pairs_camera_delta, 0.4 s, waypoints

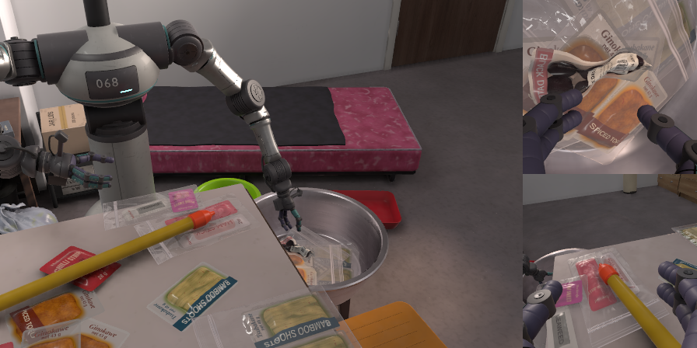R -280 -7 958, 95 13 28, 16 54 -82, 60, tips 0 -36 96, 8 35 97, -8 35 97. L 91 153 1509, 27 93 23, 59 3 -80, 34, tips 0 23 96, 8 -22 97, -8 -22 97. Camera 1242, 1 -83 -55

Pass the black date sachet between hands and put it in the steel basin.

R: position x=+0 y=+0 z=+0 thumb thumb_x=+0 thumb_y=+1 thumb_z=+0 index index_x=+0 index_y=+0 index_z=+0 middle middle_x=+0 middle_y=+0 middle_z=+0 | L: position x=-6 y=-26 z=-9 grip=+15 thumb thumb_x=+0 thumb_y=+9 thumb_z=+0 index index_x=+0 index_y=-9 index_z=+0 middle middle_x=+0 middle_y=-9 middle_z=+0
